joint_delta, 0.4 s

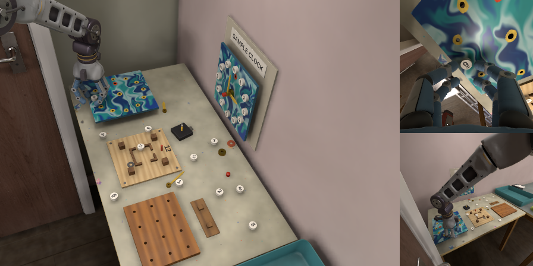R joints -45 44 88 -2 55 78, 728 420 858, -7 -10 -99, 84 -54 0, 29, tips 18 -22 146, 18 22 146, -18 22 146, -18 -22 146. Torso joints 371. Base. Camera 630 -572 1723, 32 60 -73, 91 -40 7

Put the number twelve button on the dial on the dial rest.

R523488501514526517500t500499500i500500500m500500500r500500500 B500500500
